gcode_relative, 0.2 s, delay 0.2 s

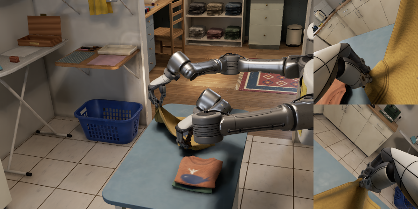R 765 0 965, -1 0 -100, 98 20 -1, 0, tips 17 40 135, 26 54 136, 7 55 136, -11 51 132. L 600 127 843, 1 1 -100, -79 -61 -1, 0, tips 17 -40 135, 26 -53 135, 4 -53 135, -11 -51 131. Base. Camera 219 1484 1703, 32 -85 -42, -94 -32 -5

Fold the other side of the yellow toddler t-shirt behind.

T1 G91 G1 X-0.6 Y-6.0 Z1.8 A0.0 B0.0 C-1.6 S0.0
T2 G91 G1 X0.1 Y-3.3 Z21.3 A0.0 B0.0 C-0.7 S0.0
